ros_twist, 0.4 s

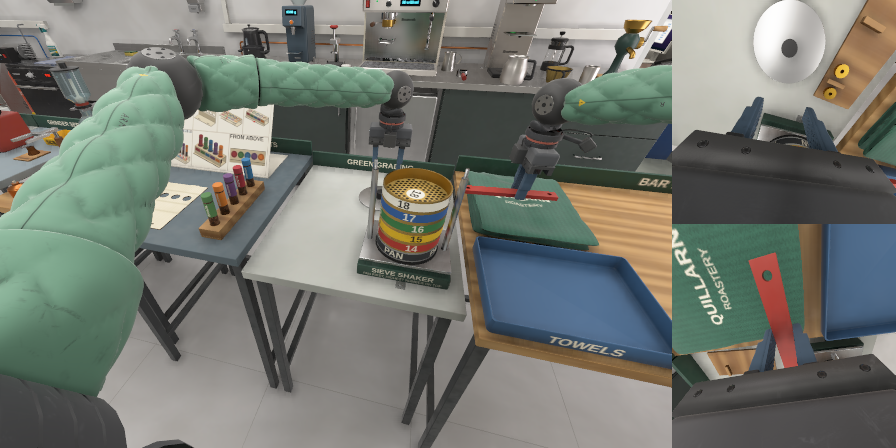R 889 -122 173, 0 0 -100, -97 -24 0, 25. L 912 218 159, 0 0 -100, 26 -97 0, 56. Camera 144 35 552, 72 32 -61, 41 -91 0

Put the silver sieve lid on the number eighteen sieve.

right_twist: {linear: {x: -0.016, y: -0.017, z: 0.007}, angular: {x: 0.01, y: -0.02, z: -0.13}}
right_gripper: {position: 0.001}
left_twist: {linear: {x: 0.139, y: 0.045, z: -0.158}, angular: {x: 0.00, y: 0.01, z: -0.53}}
left_gripper: {position: 0.056}
